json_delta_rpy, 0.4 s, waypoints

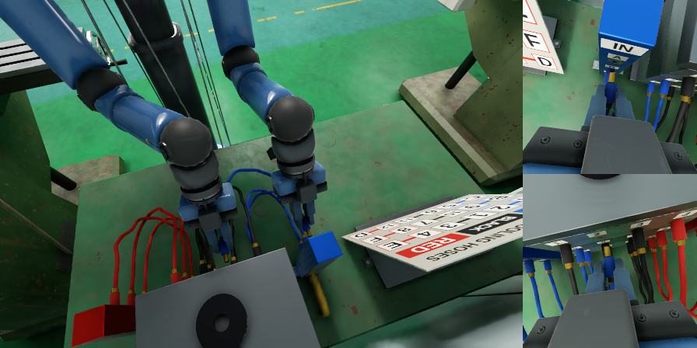R 627 67 192, 49 -2 -87, -3 -100 0, 16. L 628 244 182, 51 1 -86, 3 -100 1, 15. Base. Camera 764 126 667, -48 12 -87, 29 96 -4

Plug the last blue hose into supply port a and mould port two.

{"right": {"position": {"x": 5.5, "y": 6.8, "z": -7.5}, "rotation": {"roll": 0.0, "pitch": 0.1, "yaw": 1.7}, "grip": 0.00}, "left": {"position": {"x": 5.3, "y": 1.7, "z": 2.6}, "rotation": {"roll": 0.1, "pitch": 0.0, "yaw": -1.8}, "grip": 0.00}, "base": {"forward": 0.6, "left": 0.0, "turn_left": 0.0}}
